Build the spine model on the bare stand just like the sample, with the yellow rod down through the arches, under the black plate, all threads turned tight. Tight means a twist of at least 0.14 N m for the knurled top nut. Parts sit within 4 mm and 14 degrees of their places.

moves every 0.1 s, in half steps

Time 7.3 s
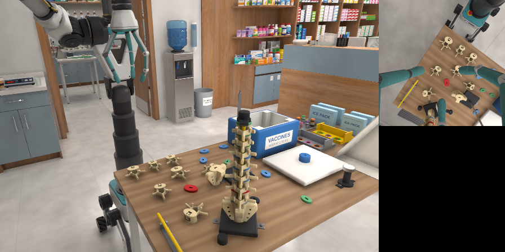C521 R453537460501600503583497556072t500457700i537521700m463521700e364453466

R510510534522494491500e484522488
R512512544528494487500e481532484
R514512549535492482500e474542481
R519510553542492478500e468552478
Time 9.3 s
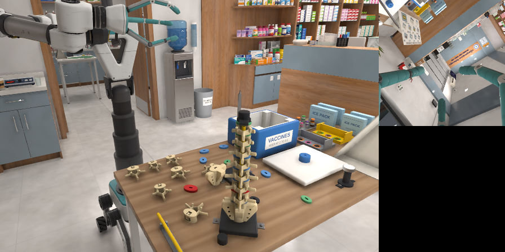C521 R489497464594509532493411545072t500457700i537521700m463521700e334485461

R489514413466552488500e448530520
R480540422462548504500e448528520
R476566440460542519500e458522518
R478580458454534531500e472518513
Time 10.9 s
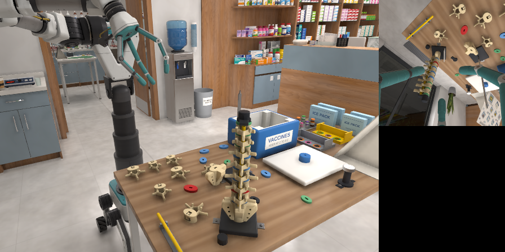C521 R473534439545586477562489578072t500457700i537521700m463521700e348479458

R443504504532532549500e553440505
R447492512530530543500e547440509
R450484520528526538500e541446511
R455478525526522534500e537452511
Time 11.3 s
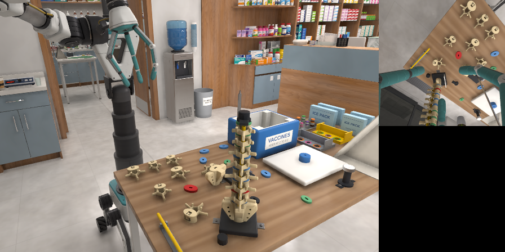C521 R463535441520597487575493565072t500457700i537521700m463521700e356470459

R461474526521518530500e532458511
R467474526518516527500e528464511
R472474526516514521500e524470509
R478476523514510518500e518476509
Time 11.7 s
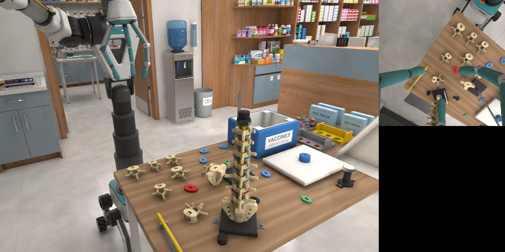C521 R456531446506600496582498558072t500457700i537521700m463521700e361463461

R482480520511508514500
R488484516
R495490511504502506500
hold
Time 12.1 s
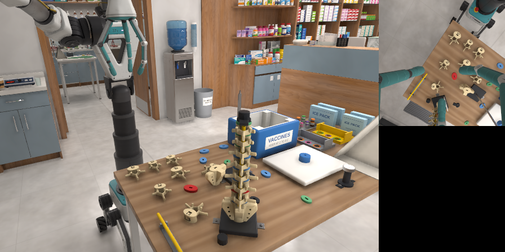C521 R454529448501600500583500556072t500457700i537521700m463521700e363461462

R500496504
hold
hold
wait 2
B502505500
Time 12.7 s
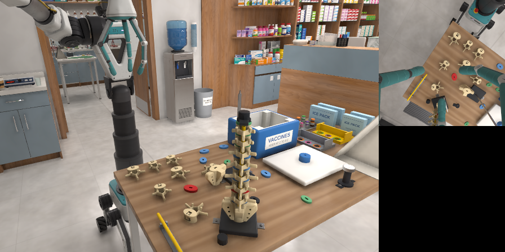C521 R454529448500600500583500556072t500457700i537521700m463521700e363461462

B505515500
B508527500
B511539501
B513548501
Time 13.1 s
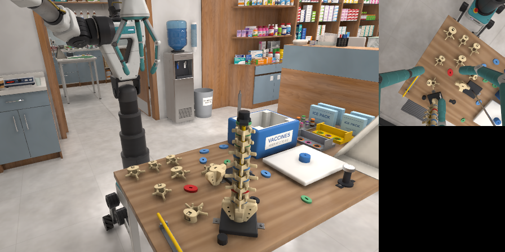C521 R466529451501600500583499556072t500457700i537521700m463521700e376460465

B515554500
B517558500
R497498501 B518560501
B518559501
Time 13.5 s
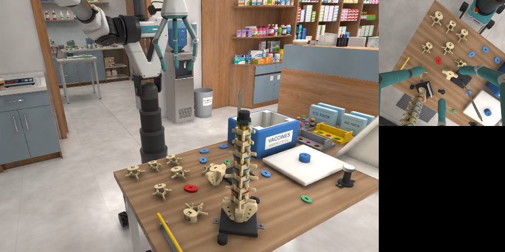C521 R491529460500600500583500556072t500457700i537521700m463521700e401460473

B518557501
B516553501
B514547501
B511538500
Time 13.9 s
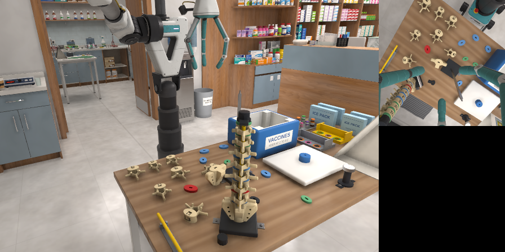C521 R517529468500600500583500556072t500457700i537521700m463521700e423461480

B508528500
B505516501
hold
hold
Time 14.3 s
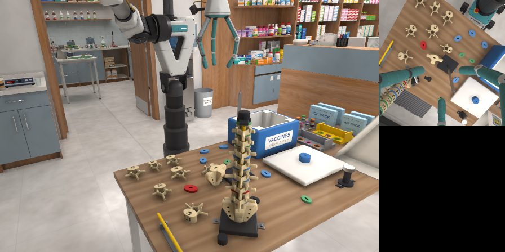C521 R523529470500600500583501556072t500457700i537521700m463521700e430461483

hold
hold
hold
hold
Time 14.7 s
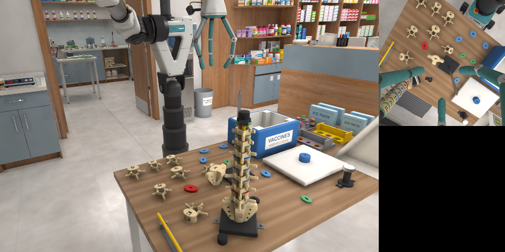C521 R521529468500600500583500556072t500457700i537521700m463521700e430461482

hold
hold
hold
hold
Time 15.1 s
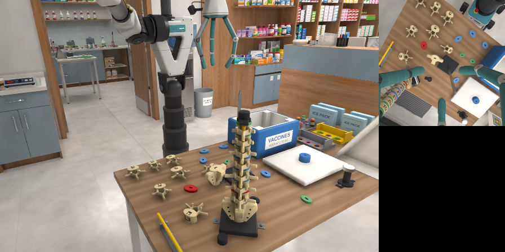C521 R522529469500600500583500556072t500457700i537521700m463521700e431461483

R500522500500494500500t500501500i499499500m501499500
R502550496500488500500t500506499i493496499m507496499
R503584490500480500500t500502500i498499500m502499500
R502606486500474500500e499552479
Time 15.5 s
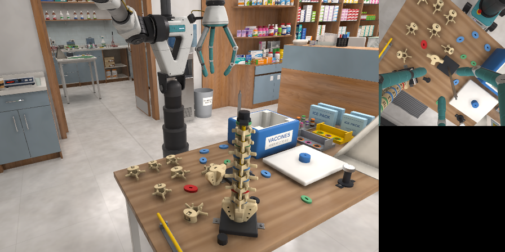C521 R522535468500600500580500561063t500461699i532518699m468518699e431464481

R502620486500470500500e499556479
R502626486500468500500e503560479
R502630486498468499500e503566479
R502630483498468499500e502566481
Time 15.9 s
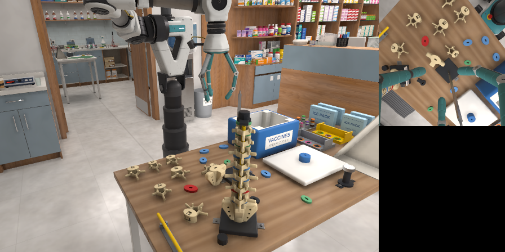C521 R522555465500600500568500573067t500460700i534520700m466520700e432473478

R502632483498468499500e506566483
R502630483498468499500e510566485
R502632486500468500500e513568486
R503630484500468500500e517568488
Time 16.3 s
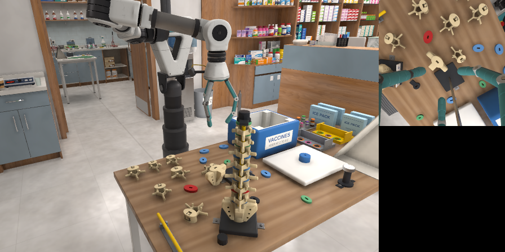C521 R523579462499600500552500585067t500460700i534520700m466520700e434483475

R502632483498468499500e516568490
R502630483498468499500
R501628485498472499500
R502622487498476499500
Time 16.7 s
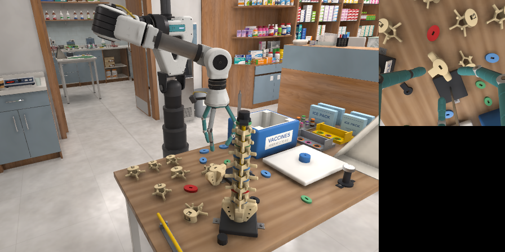C521 R523600458499600500537500593067t500460700i534520700m466520700e438494474

R501604494498482499500
R501582498e513544500
R500550500499494497500e509524500
Re504514500
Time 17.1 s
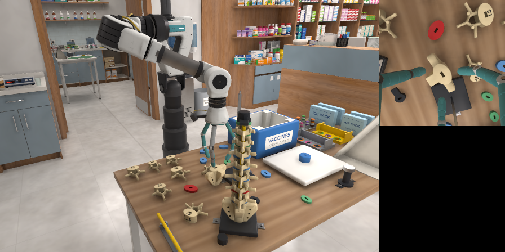C521 R523613457500600500531500595067t500460700i534520700m466520700e441502474

R499508502
R501502503
hold
hold
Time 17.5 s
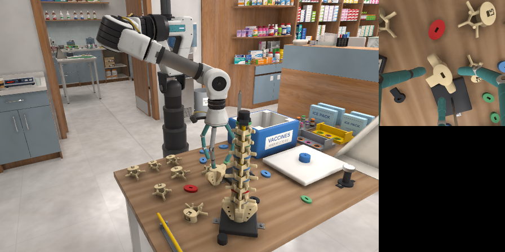C521 R523614457501600500531500595067t500460700i534520700m466520700e441502474

R501512503499498502500t500503500i497499500m503499500
R501526503t500505500i495497500m505497500
R501538503t500505500
R501540503500498500500t500506500i495497500m505497500
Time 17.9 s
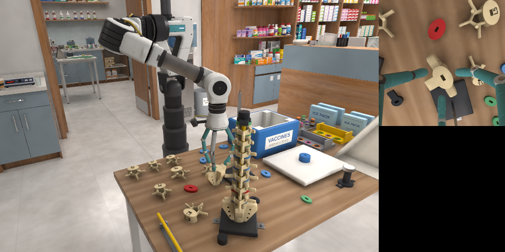C521 R523618457500600500530500595056t500465700i530517700m470517700e442504474

R501534503t500506500i495497500m505497500
R499526502t500506500i495497500m505497500
Rt500506500i495497500m505497500
Rt500506500i495497500m505497500
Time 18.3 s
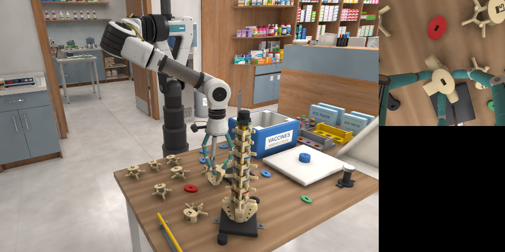C521 R523623457500600500529500596041t500473700i524514700m477513700e443507474

R500500504t500506500i495497500m505497500
R500500504t500502499i498499499m502499499
Rt500505498i493496498m507496498
Rt500508498i489494497m510495497
Rt500508498i489494497
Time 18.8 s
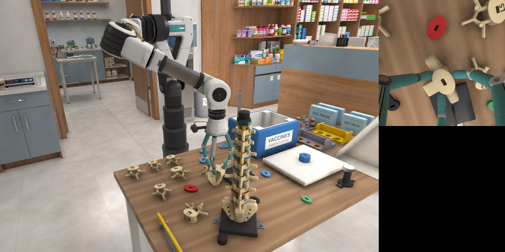C521 R523623457500600500529500596038t500475699i523513700m478512700e443507474

R501494503
R501470503i490494497
R499440502
R496404498e479448497
